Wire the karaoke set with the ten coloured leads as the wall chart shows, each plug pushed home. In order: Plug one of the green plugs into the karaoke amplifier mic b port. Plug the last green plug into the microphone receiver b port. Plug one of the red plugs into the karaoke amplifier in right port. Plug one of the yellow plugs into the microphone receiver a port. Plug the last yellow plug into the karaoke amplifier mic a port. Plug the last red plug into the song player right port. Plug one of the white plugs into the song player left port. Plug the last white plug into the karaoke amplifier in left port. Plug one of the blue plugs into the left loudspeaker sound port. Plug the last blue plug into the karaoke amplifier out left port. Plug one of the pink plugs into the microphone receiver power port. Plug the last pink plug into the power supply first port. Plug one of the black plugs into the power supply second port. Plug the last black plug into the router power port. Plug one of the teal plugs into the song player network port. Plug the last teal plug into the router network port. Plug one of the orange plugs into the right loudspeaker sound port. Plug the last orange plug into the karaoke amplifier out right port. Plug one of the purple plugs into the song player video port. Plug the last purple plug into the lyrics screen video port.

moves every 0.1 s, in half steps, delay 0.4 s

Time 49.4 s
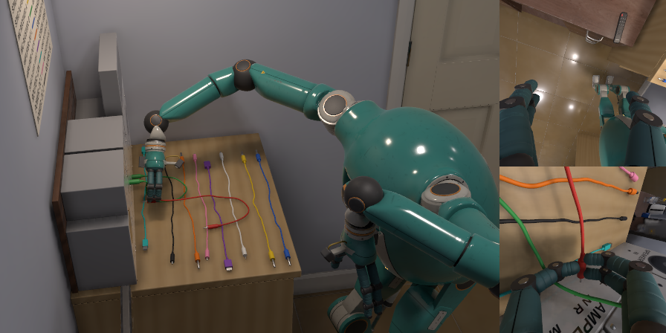C535 R431813646500572431520432429004t500488629i512509630m488508631e495748715 L554761512500600500458500591126t500575645i512426647m488426647e619725483

R478516511496506498500
R487512507498504499500
hold
R500500500
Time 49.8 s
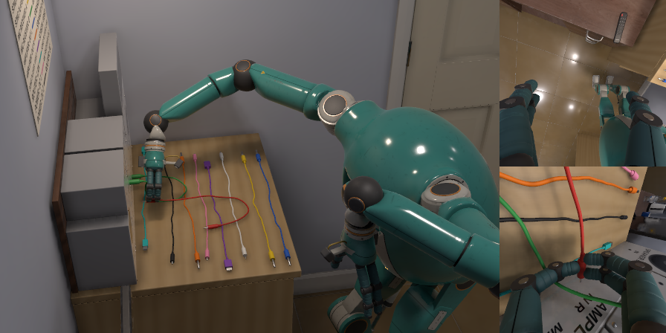C535 R430814647500572430519432430004t500488629i512509630m488508631e495748715 L554761512500600500458500591126t500575645i512426647m488426647e619725483

hold
hold
R498498499500498500500
R494496499499496502500
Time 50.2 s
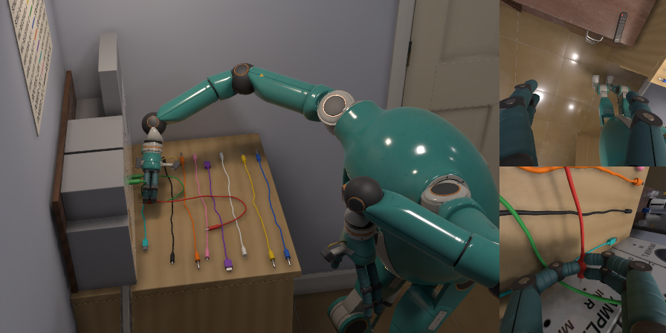C535 R427815648498571430517431430003t500488629i512509630m488508631e495750714 L554761512500600500458500591126t500575645i512426647m488426647e619725483

R492496498498494504500
R492496498498494504500e496518495
R492496498498494504500
R492498498t500523482i500481488m500478485
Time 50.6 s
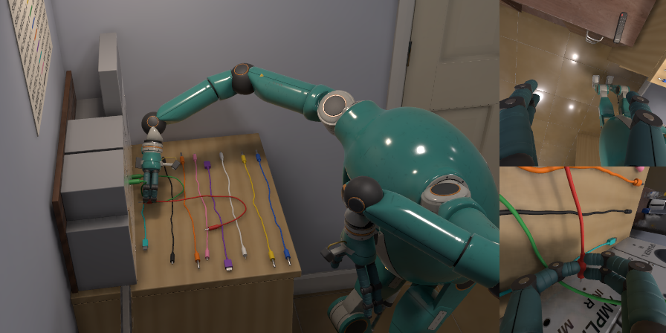C535 R427815648499571430518431430003t500488629i512509630m488508631e494750714 L554761512500600500458500591126t500575645i512426647m488426647e619725483

R490498497499498502500
R489500499t500524481i500480487m500477484
R489500499
R489500499502502501500
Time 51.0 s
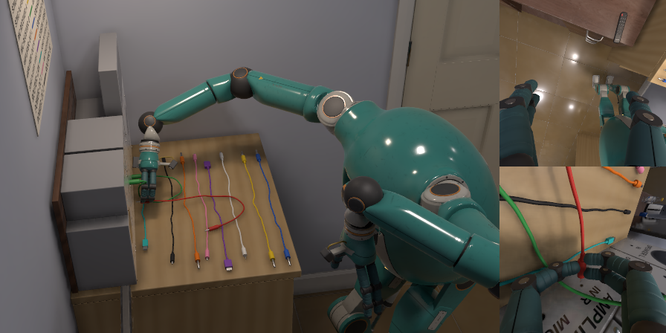C535 R425814648500570429523431432003t500488629i512509630m488508631e494753713 L554761512500600500458500591126t500575645i512426647m488426647e619725483

R489500499
R489500499e497512494
R488500498499502502500
R485500499
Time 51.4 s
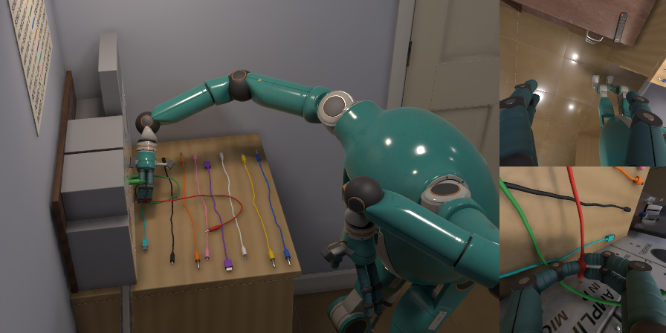C535 R423814647500570428524431432003t500488630i512509630m488508631e492754711 L554761512500600500458500591126t500575645i512426647m488426647e619725483

R485500499
R482500500
R479500498499502502500
R477500497499504502500
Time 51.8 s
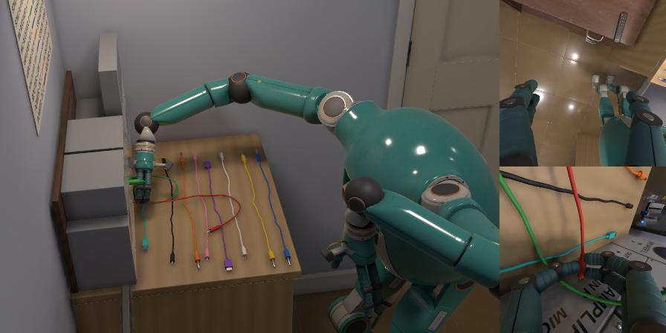C535 R422814647498570429524431432003t500488630i512509631m488508632e492756710 L554761512500600500458500591126t500575645i512426647m488426647e619725483

R477500497
hold
R483500498
hold
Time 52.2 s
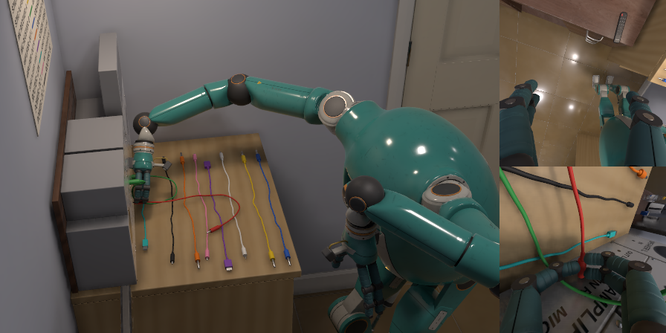C535 R421814647498570429525431432003t500488630i512509630m488508632e491757708 L554761512500600500458500591126t500575645i512426647m488426647e619725483

hold
R488500498t500522482i500481488m500479485
R492500498t500513490i500490493m500489491
Rt500501498i500502499m500502498
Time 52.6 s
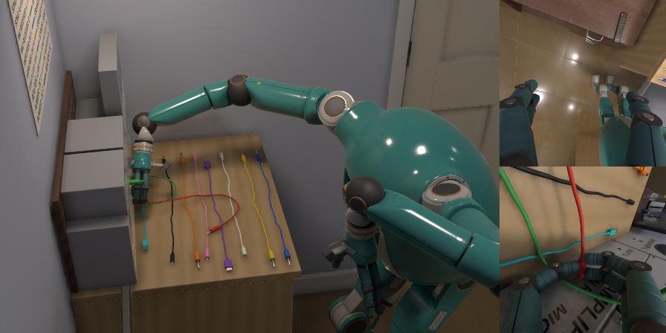C535 R420814647497570429524431432003t500488630i512509630m488508632e491757708 L554761512500600500458500591126t500575645i512426647m488426647e619725483

R493498501t500495500i500507500m500508499
R498486512t500494500i500507501m500508499
R509476525i500506501m500508500
R539468537t500496500i500502500m500506500
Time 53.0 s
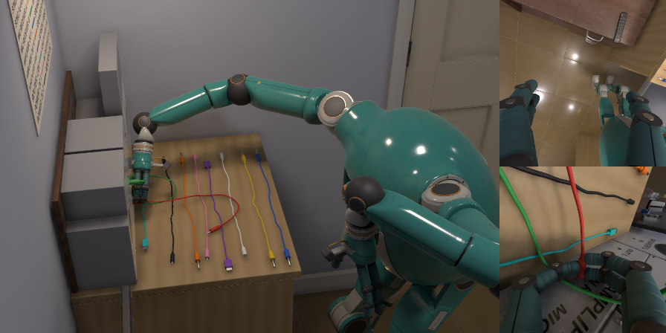C535 R420814647497570429524431431004t500488629i512510630m488508631e491757709 L554761512500600500458500591126t500575645i512426647m488426647e619725483

R569466541500498500500t500495500i500503500m500507500
R592464540506488501500t500495500i500504500m500509500
R608466532512476502500m500506500
R615472513516466504500t500499500m500501500
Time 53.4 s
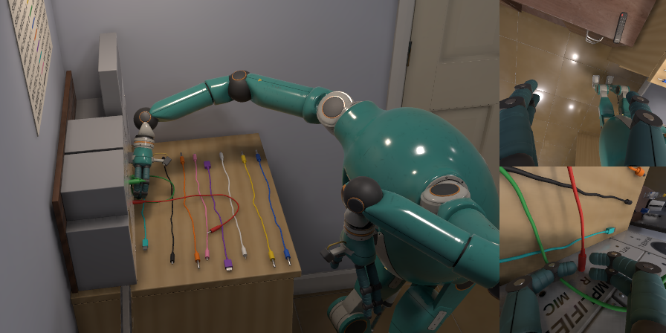C535 R421811650496570429524431431017t500482629i512517631m488516630e492755711 L554761512500600500458500591126t500575645i512426647m488426647e619725483

R619482493520458506500m500497501
R613494462523454508500
R608502437524450510500m500498500
R598510421523448512500e479504484
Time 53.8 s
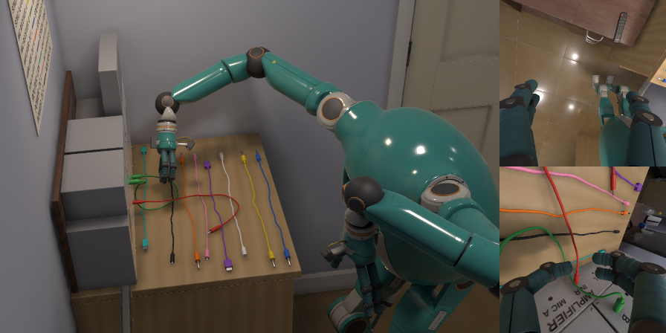C535 R442804658503574433533436430028t500478629i512521631m488524630e505742725 L554761512500600500458500591126t500575645i512426647m488426647e619725483

R590514412521448516500
R586516405519448519500
R589518405517448518500
R589516405514450521500
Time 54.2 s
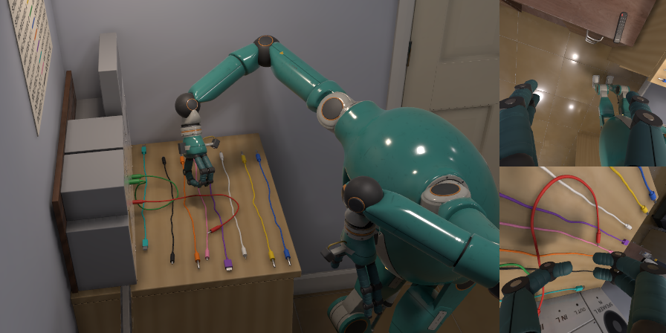C535 R467803650517585451561452437026t500478629i512521631m488521631e510735728 L554761512500600500458500591126t500575645i512426647m488426647e619725483

R588518406513452523500e431542416
R590518407511454522500e431540400
R589518409508456520500e436540389
R580516422504464518500
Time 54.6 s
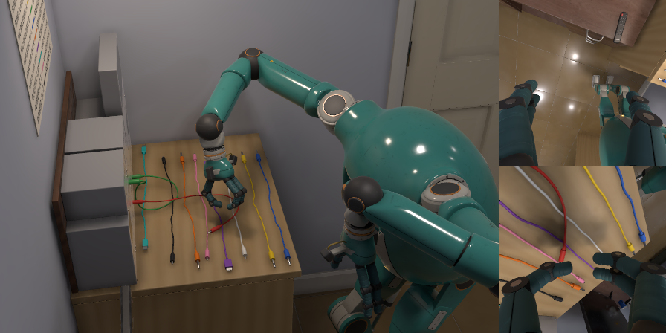C535 R486807631519594471587470461026t500478629i512521631m488521630e500741720 L554761512500600500458500591126t500575645i512426647m488426647e619725483

R570514435501470514500
R553512451500482509500
R536510467500492504500
R517508484
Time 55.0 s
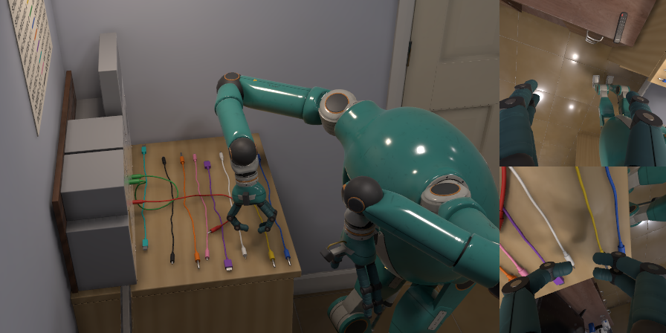C535 R504811612510598483599488491026t500478629i512521631m488521630e486750699 L554761512500600500458500591126t500575645i512426647m488426647e619725483

R506504497500498500500
hold
hold
hold
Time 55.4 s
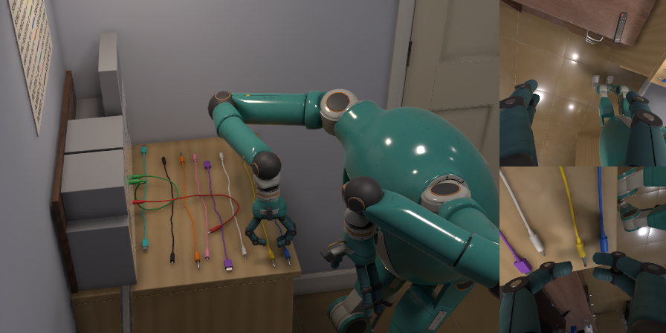C535 R514814603505599485600495503026t500478629i512521631m488521630e481756681 L554761512500600500458500591126t500575645i512426647m488426647e619725483

R497508501499494497500
R495516504501488494500
R494524508500482491500
R494528508501480489500
R496534507502484492500
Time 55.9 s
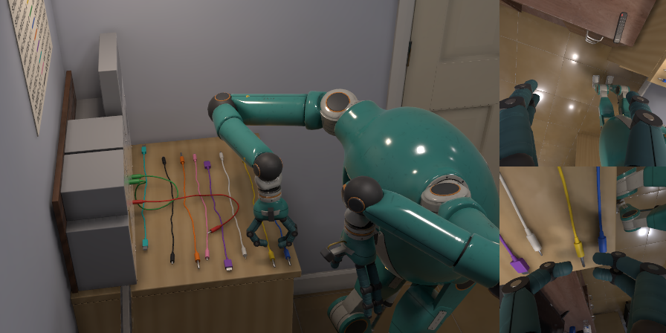C535 R515814603505599485600495503026t500478629i512521631m488521630e480756680 L554761512500600500458500591126t500575645i512426647m488426647e619725483

R497538505500490496500t500504501i500496500m500496500
R498534504501494498500i500495500m500495500
R499524502t500504500i500495500m500495500
R500512500500500500500t500503500i500495500m500495500
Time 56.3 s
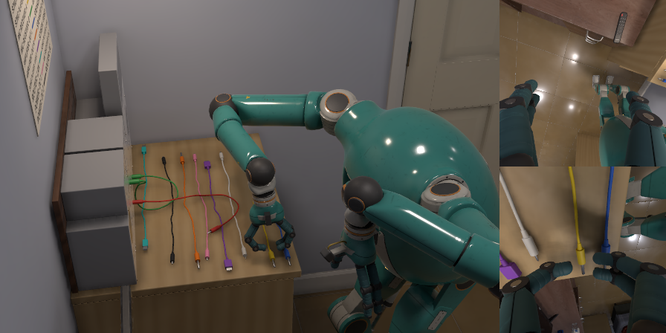C535 R514819604514598486598488515026t500478629i512521631m488521630e481759683 L554761512500600500458500591126t500575645i512426647m488426647e619725483

R504510500i500495500m500495500
Rt500501502i500495500m500495500
R504510502t500502502i500495500m500495500
Rt500502502i500496501m500495500
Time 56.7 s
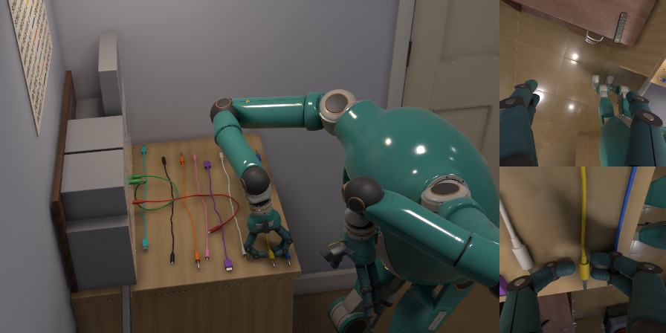C535 R513825605516598488597487521018t500482628i512517631m488517630e482762683 L554761512500600500458500591126t500575645i512426647m488426647e619725483

Rt500497502i500496501m500501500
Rt500502500i500498499m500496498
Rt500511494i500491495m500489493
Rt500520487i500485490m500482488
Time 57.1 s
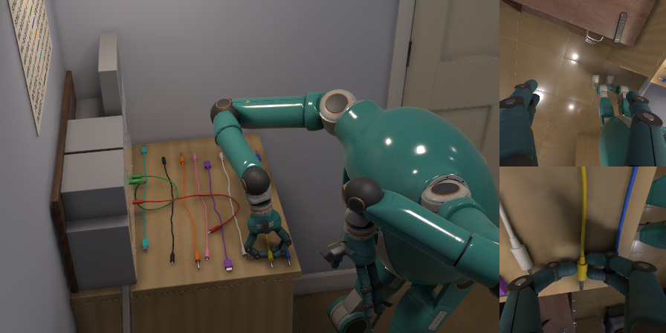C535 R513825605516598487597487520010t500485628i512512630m488512631e482763683 L554761512500600500458500591126t500575645i512426647m488426647e619725483

Rt500522486i500482489m500480487
hold
hold
R504490502t500521485i500483489m500480488
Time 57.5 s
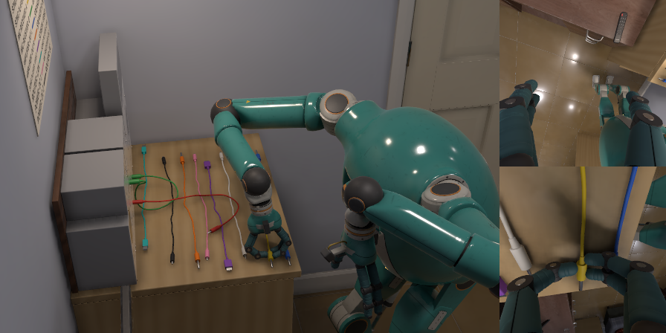C535 R513825605516598488597487520007t500486627i512509629m488510630e482763683 L554761512500600500458500591126t500575645i512426647m488426647e619725483

R501468503501504498500t500522485i500482489
R486442504499516502500t500521485i500483489m500480488
R468426513499528506500t500518488i500485491m500482490
R447424524500540509500t500517490i500486492m500483491
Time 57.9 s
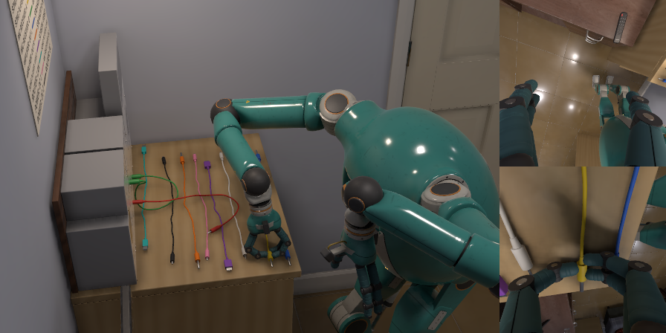C535 R513825605516598487597487520005t500487627i512508629m488510629e482763683 L554761512500600500458500591126t500575645i512426647m488426647e619725483

R429430532502550510500e514438550
R414446538503554511500t500517489
R408462537505554512500
R406474536505556512500
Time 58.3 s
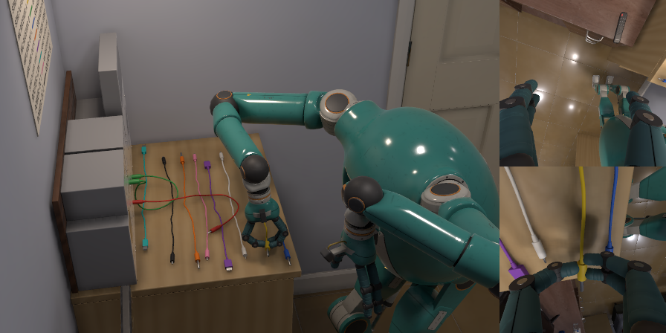C535 R510815606513598486599489510005t500487628i512508630m488510630e482756686 L554761512500600500458500591126t500575645i512426647m488426647e619725483

R409482536506556510500
R408484533508556511500
R406486532509554509500
R404486531510554507500
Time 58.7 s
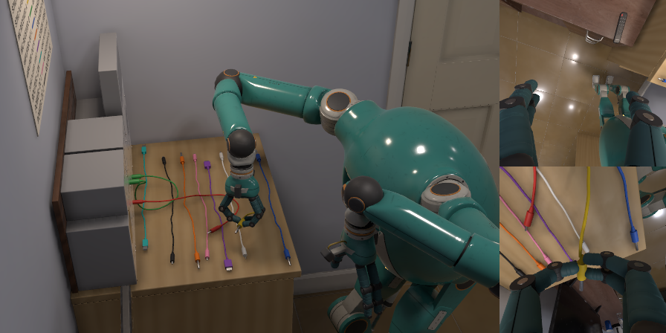C535 R492802614498599485596497471005t500487629i512508630m488510631e485745696 L554761512500600500458500591126t500575645i512426647m488426647e619725483

R404486531511556508500
R400486531511554508500t500519487i500484490m500482489
R398486530512552507500t500521485i500483489m500480488e488490467
R406488527512544504500t500523483i500481487m500479486e487492461
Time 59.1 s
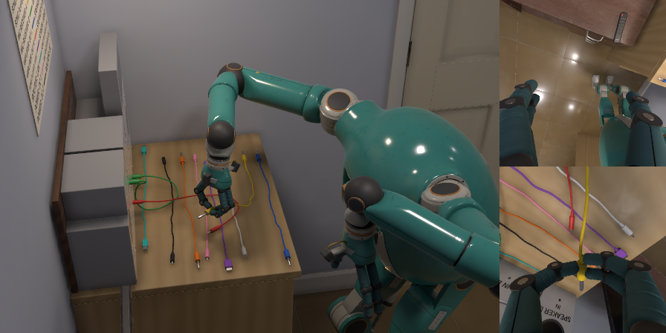C535 R472798621486599493575506434005t500487629i512508630m488510631e486743699 L554761512500600500458500591126t500575645i512426647m488426647e619725483

R418488522509536505500t500524481i500480486m500478485
R437494516505526503500
R456494511504518502500m500477485
R479498505t500523483i500481488m500478486
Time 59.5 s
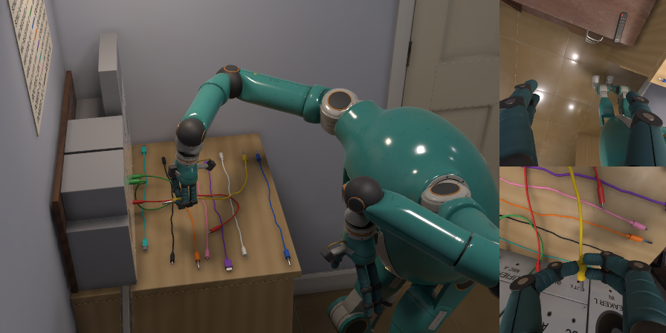C535 R450795628482598509542516411005t500487629i512508630m488509631e484742693 L554761512500600500458500591126t500575645i512426647m488426647e619725483

R493498501t500520486i500484490m500481488
Rt500518487i500485491m500482489
hold
Rt500519487
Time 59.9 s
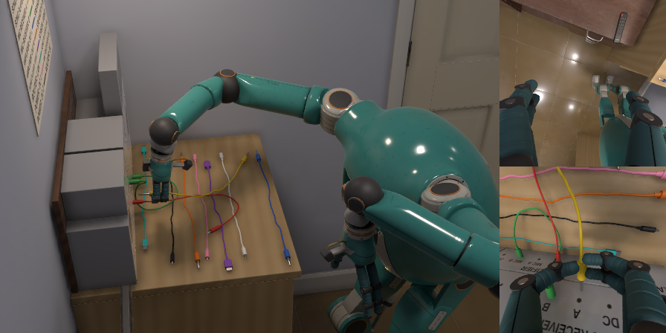C535 R436793631483597517522520405004t500487629i512507630m488509631e482742687 L554761512500600500458500591126t500575645i512426647m488426647e619725483

hold
hold
R498500499
R494498499502500496500
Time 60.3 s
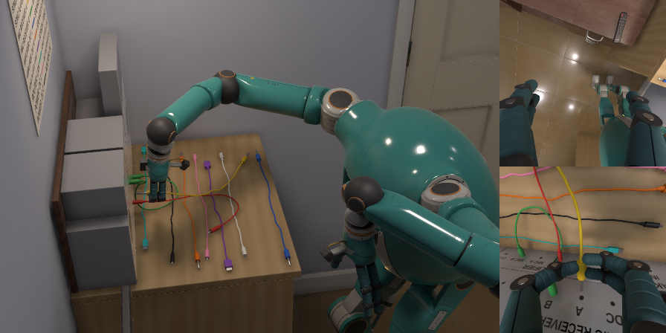C535 R435793631483597517521521405005t500487630i512507630m488509632e482742686 L554761512500600500458500591126t500575645i512426647m488426647e619725483

R492496498501498494500
R490496497501498494500
R489496499
R491498500502500496500
R491498500
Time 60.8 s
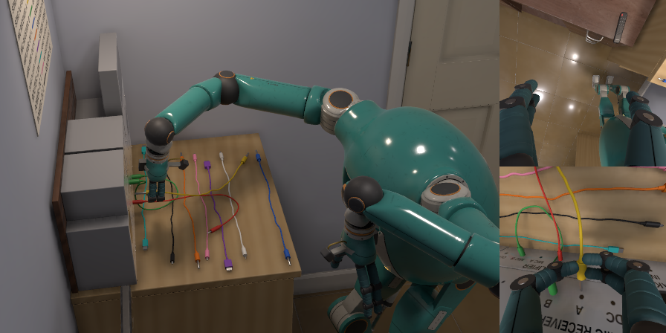C535 R434793631485597518522521405005t500487630i512507630m488509632e482742685 L554761512500600500458500591126t500575645i512426647m488426647e619725483

R489500499
R488500498
R488500498
R488500498
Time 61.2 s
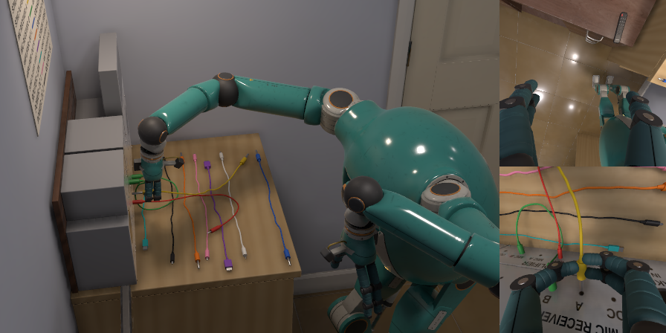C535 R432792631488598518523521405005t500487630i512507630m488509632e481742682 L554761512500600500458500591126t500575645i512426647m488426647e619725483

R489502499
R489502499
R488500498
R486500497t500521485i500483489m500480488
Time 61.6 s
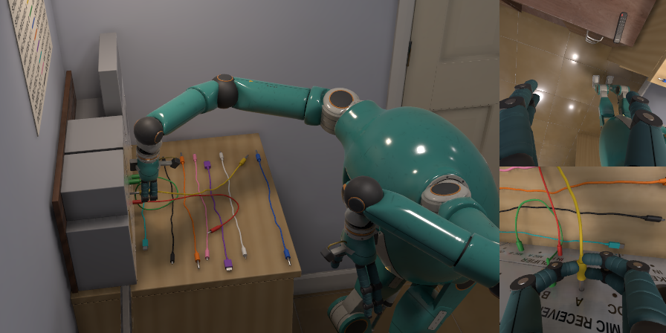C535 R430792631488598518523521405005t500487630i512507631m488509632e481742680 L554761512500600500458500591126t500575645i512426647m488426647e619725483

R485502499t500523483i500482488m500479486
R485502499t500525480i500480486m500477484
R485502499
R483502498
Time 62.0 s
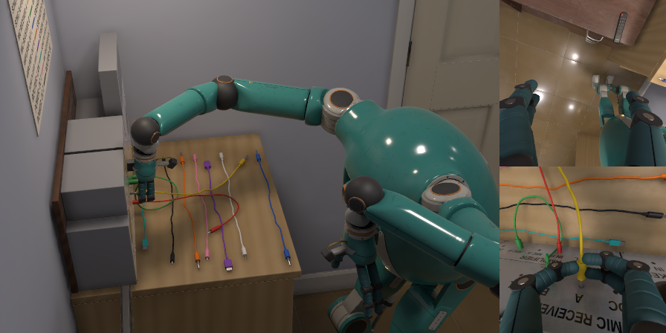C535 R428792630488598518524521405005t500487630i512507631m488509632e480742678 L554761512500600500458500591126t500575645i512426647m488426647e619725483

R479502498
R477502497
R474502498
R479504498
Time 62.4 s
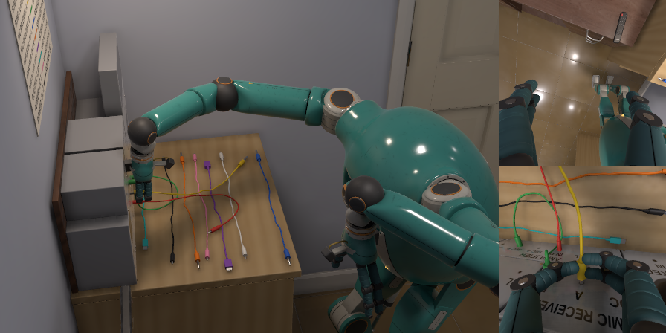C535 R426792630488598518524521405004t500487630i512507630m488509632e480742677 L554761512500600500458500591126t500575645i512426647m488426647e619725483

R479504498
R480504499
R480504499
hold
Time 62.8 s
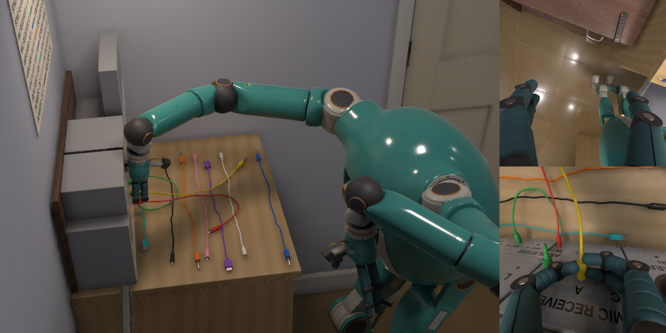C535 R424792629488598518524521405004t500487630i512507630m488509632e480742675 L554761512500600500458500591126t500575645i512426647m488426647e619725483

hold
R487504500t500522483i500482488m500479486
R491504500t500513491i500493494m500490493
Rt500500498i500505499m500503498
R494500499t500495500i500510500m500508499
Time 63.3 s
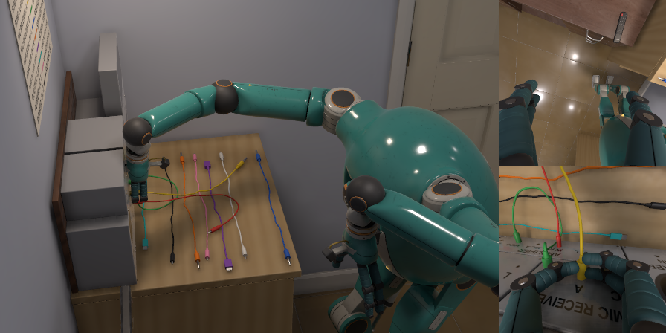C535 R424792629488598519524521405004t500487630i512507630m488509632e480743673 L555761512500600500458500591126t500575645i512426647m488426647e619725483

R500484496t500494500i500510501m500508499
R511468497498502499500t500495501i500509502m500506500
R543468513498514499500t500498500i500503500m500502500
R573474534496530500500t500497500i500503500m500503500e514484571
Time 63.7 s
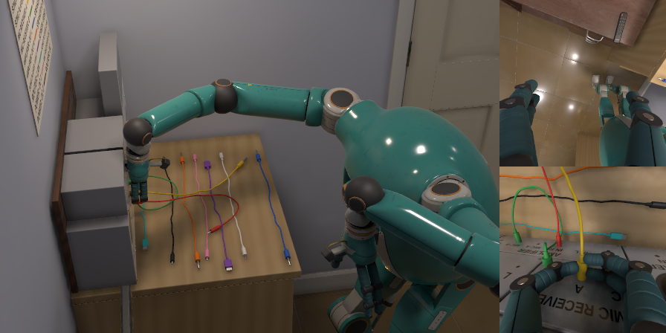C535 R424792630488598518524521405007t500486629i512510629m488512631e480742674 L554761512500600500458500591126t500575645i512426647m488426647e619725483

R593482551493542501500t500497500i500503500m500503500e525480595
R602486563493550501500
R601492569491556500500
R599502575490560502500
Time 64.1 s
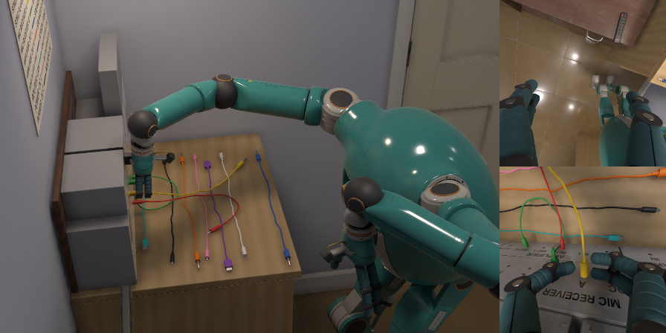C535 R429786631489598518517520403020t500481629i512518631m488518630e480740677 L554761512500600500458500591126t500575645i512426647m488426647e619725483

R589510579492560502500
R579518585494560503500
R566528589494560503500
R555538593494560503500
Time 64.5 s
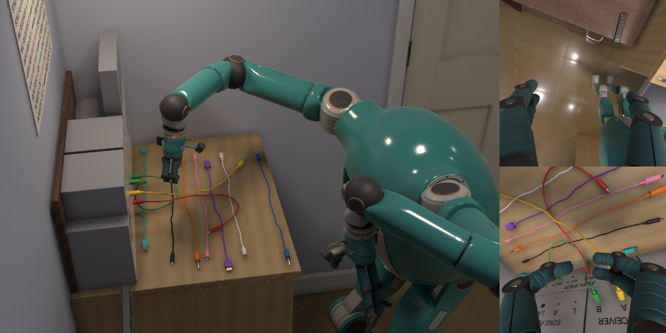C535 R451784645493598516479514403025t500478629i512521631m488521630e487737699 L554761512500600500458500591126t500575645i512426647m488426647e619725483

R550546594494560506500
R545548594496558507500
R546550597498560508500
R549550596498558508500e590464534
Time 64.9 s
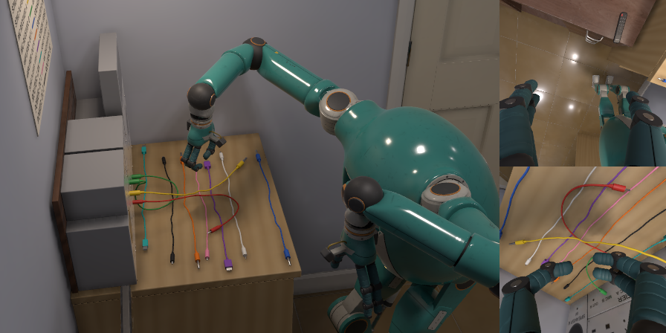C535 R467789664495599513439508422026t500478629i512521631m488521630e502733720 L554761512500600500458500591126t500575645i512426647m488426647e619725483

R555552597499556506500e590466527
R558550596501554507500e585466518
R556544586501546507500e572466509
R548536571502536505500e557474503
